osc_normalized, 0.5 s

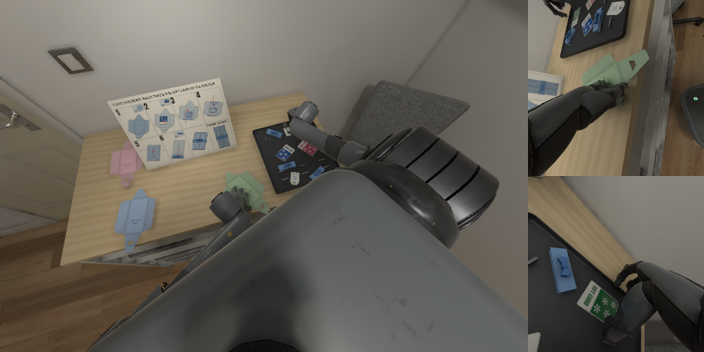R 521 -555 895, -5 -17 -98, 91 -40 3, 37, tips 17 10 114, 27 83 115, 6 44 75, -13 40 67. L 343 -62 883, 3 42 -91, -50 79 35, 48, tips 71 -87 87, 34 -146 92, 6 -157 96, -22 -148 93. Base. Camera 100 -39 1615, 36 -27 -89, -61 -79 0

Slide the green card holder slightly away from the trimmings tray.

[0.000, 0.000, 0.000, 0.000, 0.000, 0.000, 0.22, 0.000, 0.000, 0.000, 0.000, 0.000, 0.000, 0.000, 0.000, 0.000, 0.000, 0.000, 0.000, 0.042, 0.163, 0.006, -0.001, -0.007, -0.325, 0.05, 0.000, 0.000, 0.000, 0.000, 0.000, 0.000, 0.000, 0.009, 0.003, 0.000, 0.000, 0.000, 0.000, 0.000, 0.000]
